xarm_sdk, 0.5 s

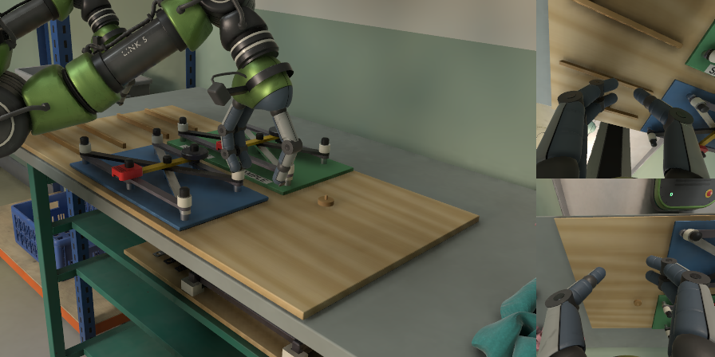R 372 -469 139, 0 0 -100, -8 100 0, 56, tips 0 -37 146, 12 36 146, -12 35 147. L 476 110 106, -1 0 -100, 26 -97 0, 21, tips 0 20 145, 12 -19 146, -12 -18 146. Base. Camera -161 -1029 429, 65 66 -37, 72 -69 4
right.set_servo_cartesian([371.6, -469.4, 139.3, -180.0, 0.0, -175.6])
right.set_gripper_position(375)
right.move_thumb(0.0, -37.0, 145.8)
right.move_index(11.5, 36.0, 146.4)
right.move_middle(-11.5, 35.4, 146.5)
left.set_servo_cartesian([475.9, 110.4, 106.1, -179.8, 0.3, 15.0])
left.set_gripper_position(142)
left.move_thumb(0.0, 19.7, 145.0)
left.move_index(11.5, -18.6, 146.4)
left.move_middle(-11.5, -18.3, 146.4)
base.move(0.0, 0.0, 0.0)

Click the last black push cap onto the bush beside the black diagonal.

finish()
